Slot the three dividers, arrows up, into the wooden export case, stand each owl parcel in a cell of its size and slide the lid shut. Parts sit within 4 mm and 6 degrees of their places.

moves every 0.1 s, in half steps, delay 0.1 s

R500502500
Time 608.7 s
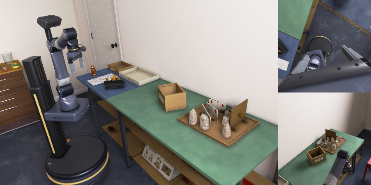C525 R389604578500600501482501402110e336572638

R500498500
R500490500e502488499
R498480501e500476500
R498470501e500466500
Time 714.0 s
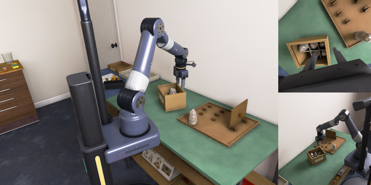C525 R554647576496600508529509405058e512538519

R522502419497534510500
R523502416498534511500
R522506419498534511500
R520512419495534510500
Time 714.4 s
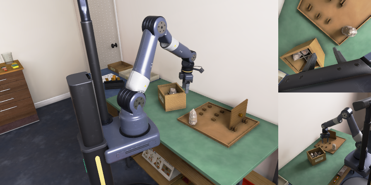C525 R559647559490599509501509400058e515536511

R519516422497536510500
R520520428497534510500
R517526433497534510500
R515530439497534510500
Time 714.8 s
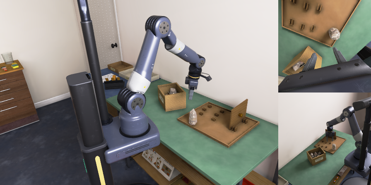C525 R563650542484598510474506403058e519536505

R512534448497534510500
R510534458497530510500
R507528469498522507500
R505520479500516504500
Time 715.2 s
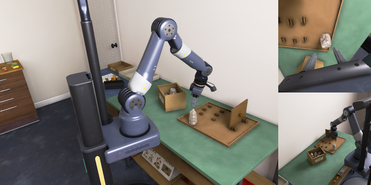C525 R566657532480597513452501412058e525539502

R503512490
hold
hold
R497500499
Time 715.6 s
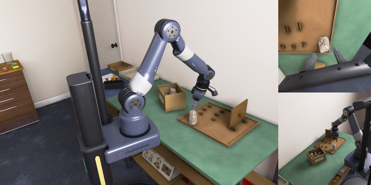C525 R566659530479597514447501415058e527540502

hold
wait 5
R498502501
hold
hold
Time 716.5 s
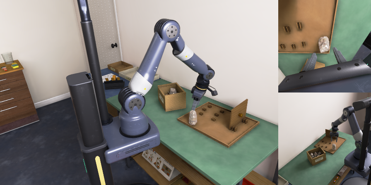C525 R566659531479597513448501415058e527540502

hold
R496516501
R494530502
R493542505
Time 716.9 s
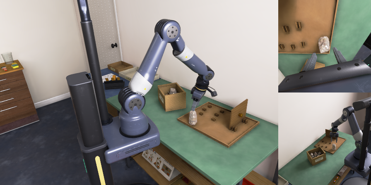C525 R566662531479597513447500415058e528541503

R491544505
R491540504
R493528503500500500474
R496516501
